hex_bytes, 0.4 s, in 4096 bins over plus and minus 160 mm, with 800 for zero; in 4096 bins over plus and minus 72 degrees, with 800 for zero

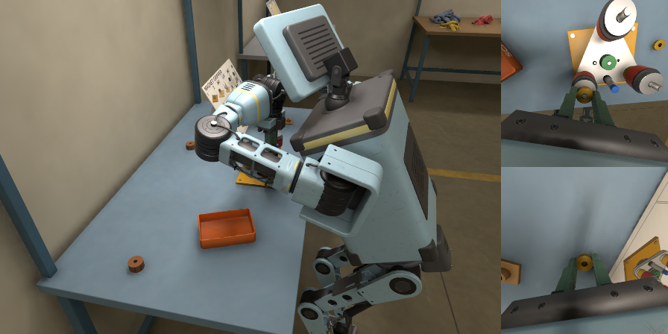R 35 759 1511, 1 100 0, -94 1 -34, 28. L 66 608 1045, 0 100 0, 52 0 85, 28. Base. Camera 774, -1 56 83, 100 1 0

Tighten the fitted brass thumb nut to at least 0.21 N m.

800800800800800800D6B80B8028028037F6D35D81800800800
